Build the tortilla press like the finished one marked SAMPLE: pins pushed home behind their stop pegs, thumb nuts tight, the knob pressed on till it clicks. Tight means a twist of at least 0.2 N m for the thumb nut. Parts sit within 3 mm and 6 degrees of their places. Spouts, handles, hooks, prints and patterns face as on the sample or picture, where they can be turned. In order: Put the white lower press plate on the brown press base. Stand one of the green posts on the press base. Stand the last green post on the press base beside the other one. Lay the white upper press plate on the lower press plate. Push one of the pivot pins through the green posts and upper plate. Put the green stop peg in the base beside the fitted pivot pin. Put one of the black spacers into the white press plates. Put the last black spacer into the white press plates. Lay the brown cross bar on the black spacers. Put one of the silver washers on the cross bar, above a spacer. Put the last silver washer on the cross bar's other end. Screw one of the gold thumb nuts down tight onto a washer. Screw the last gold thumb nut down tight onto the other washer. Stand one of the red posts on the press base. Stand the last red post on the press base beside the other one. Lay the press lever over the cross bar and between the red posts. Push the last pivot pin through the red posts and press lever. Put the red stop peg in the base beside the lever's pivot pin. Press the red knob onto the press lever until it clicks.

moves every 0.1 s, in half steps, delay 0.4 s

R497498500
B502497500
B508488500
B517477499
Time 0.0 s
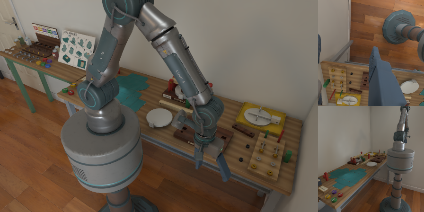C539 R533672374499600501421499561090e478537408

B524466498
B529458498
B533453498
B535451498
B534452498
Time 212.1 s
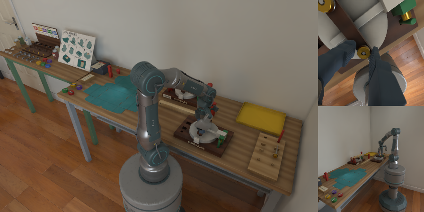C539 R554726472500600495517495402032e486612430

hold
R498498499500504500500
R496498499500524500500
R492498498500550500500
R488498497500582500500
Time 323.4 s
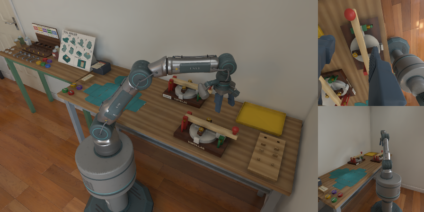C539 R569682465500600501411500453070e476631471

hold
hold
hold
hold
hold
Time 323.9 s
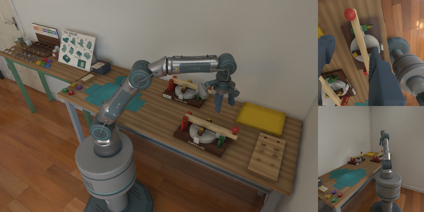C539 R569682465500600501411500453070e476631471

done
